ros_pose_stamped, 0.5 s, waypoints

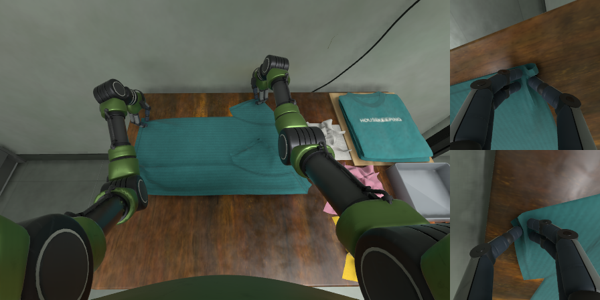R 786 -155 19, -2 -1 -100, -92 -40 2, 8, tips 0 -13 145, 12 12 147, -12 13 147. L 657 352 18, -2 1 -100, 92 -39 -3, 10, tips 0 14 145, 12 -12 147, -12 -13 147. Base. Head 0 60. Camera 100 1 738, 50 0 -87, 0 -100 0
right_pose: {position: {x: 0.7863, y: -0.1546, z: 0.0188}, orientation: {x: 0.837, y: -0.547, z: -0.006, w: 0.010}}
right_gripper: {position: 0.0082}
right_thumb: {thumb_x: 0.0000, thumb_y: -0.0131, thumb_z: 0.1455}
right_index: {index_x: 0.0115, index_y: 0.0116, index_z: 0.1471}
right_middle: {middle_x: -0.0115, middle_y: 0.0127, middle_z: 0.1468}
left_pose: {position: {x: 0.6572, y: 0.3516, z: 0.0183}, orientation: {x: -0.832, y: -0.554, z: 0.007, w: 0.012}}
left_gripper: {position: 0.0095}
left_thumb: {thumb_x: 0.0000, thumb_y: 0.0140, thumb_z: 0.1455}
left_index: {index_x: 0.0115, index_y: -0.0124, index_z: 0.1467}
left_middle: {middle_x: -0.0115, middle_y: -0.0129, middle_z: 0.1467}
base: {forward: 0.0000, left: 0.0000, turn_left: 0.000}
head: {pan: -0.001, tilt: 1.049}

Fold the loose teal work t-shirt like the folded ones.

right_pose: {position: {x: 0.7802, y: -0.1570, z: 0.0157}, orientation: {x: 0.837, y: -0.547, z: -0.007, w: 0.010}}
right_gripper: {position: 0.0000}
right_thumb: {thumb_x: 0.0000, thumb_y: -0.0040, thumb_z: 0.1455}
right_index: {index_x: 0.0115, index_y: 0.0008, index_z: 0.1470}
right_middle: {middle_x: -0.0115, middle_y: 0.0028, middle_z: 0.1469}
left_pose: {position: {x: 0.6517, y: 0.3542, z: 0.0164}, orientation: {x: -0.832, y: -0.554, z: 0.006, w: 0.012}}
left_gripper: {position: 0.0000}
left_thumb: {thumb_x: 0.0000, thumb_y: 0.0043, thumb_z: 0.1457}
left_index: {index_x: 0.0115, index_y: -0.0036, index_z: 0.1468}
left_middle: {middle_x: -0.0115, middle_y: -0.0041, middle_z: 0.1468}
head: {pan: 0.002, tilt: 1.049}
